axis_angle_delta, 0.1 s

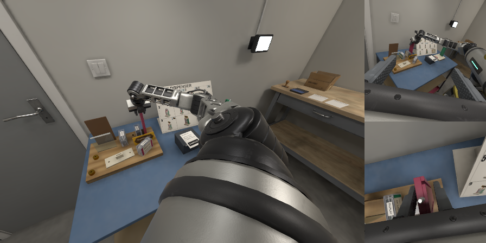R 542 -525 177, 41 -34 -85, -64 -77 0, 33. L 375 247 496, 7 -98 -16, -99 -8 7, 110. Base. Head -66 37. Camera 76 -79 558, 33 -73 -60, -91 -41 0

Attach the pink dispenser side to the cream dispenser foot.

right position: 0.0 0.0 0.0; gripper: 0.0
base: 0.0 0.0 0.0
head: 0.1 0.0
